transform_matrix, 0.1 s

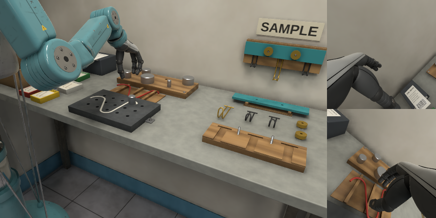R 451 -247 88, 1 0 -100, 100 -2 1, 48, tips 15 15 124, 21 78 126, 4 79 125. L 536 45 415, 0 0 -100, -100 0 0, 96, tips 15 12 123, 21 -106 124, 4 -106 125. Base. Camera -193 -853 384, 73 51 -45, 58 -81 2
right matrix: 0.018 1.000 0.008 0.451 1.000 -0.018 0.001 -0.247 0.001 0.008 -1.000 0.088; gripper: 0.048; thumb: 0.015 0.015 0.124; index: 0.021 0.078 0.126; middle: 0.004 0.079 0.125
left matrix: 0.000 -1.000 0.000 0.536 -1.000 0.000 0.001 0.045 -0.001 0.000 -1.000 0.415; gripper: 0.096; thumb: 0.015 0.012 0.123; index: 0.021 -0.106 0.124; middle: 0.004 -0.106 0.125
base: 0.000 0.000 0.000

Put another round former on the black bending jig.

right matrix: 0.018 1.000 0.010 0.486 1.000 -0.018 0.001 -0.210 0.001 0.010 -1.000 0.088
left matrix: 0.000 -1.000 -0.001 0.536 -1.000 0.000 0.000 0.045 0.000 0.001 -1.000 0.414
